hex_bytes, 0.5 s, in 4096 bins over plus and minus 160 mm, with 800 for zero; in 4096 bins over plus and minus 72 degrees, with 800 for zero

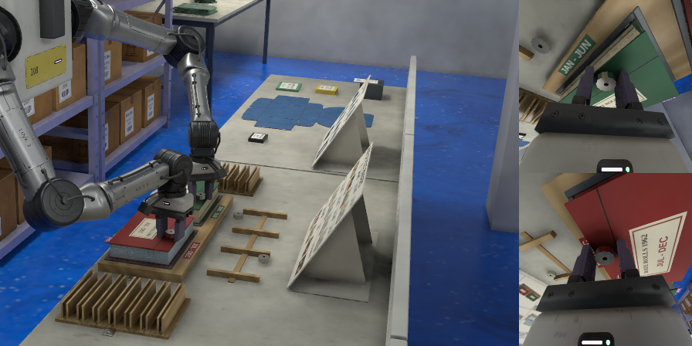R -171 778 1743, 0 100 0, -93 0 36, 36. L -118 777 2010, 0 100 0, -91 0 -40, 36. Base. Camera 862, 2 33 94, 100 -6 0

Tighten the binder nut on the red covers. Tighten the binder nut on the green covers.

8088018008028043AB9D38078017FB7FA8033AC9E3800800800
